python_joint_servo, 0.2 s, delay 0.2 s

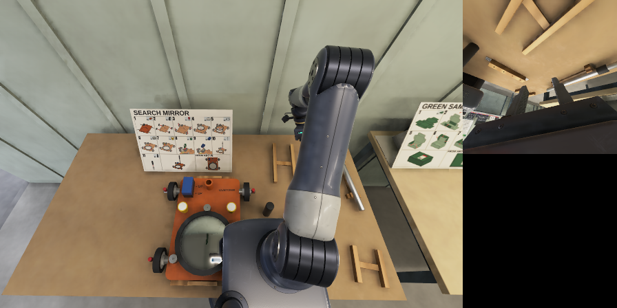R joints 11 57 75 -23 77 120, 459 -165 166, -49 -30 -82, 80 -54 -28, 50. Torso joints 575. Base. Head 0 57. Camera 11 153 828, 54 0 -84, 0 -100 0
arm.servo_j([0.191, 0.989, 1.313, -0.408, 1.338, 2.091])
arm.gripper.move(0.050)
torso.move(0.575)
base.move(0.000, 0.000, 0.000)
head.move(-0.001, 0.996)

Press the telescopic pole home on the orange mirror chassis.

arm.servo_j([0.425, 1.160, 1.104, -0.435, 1.431, 2.342])
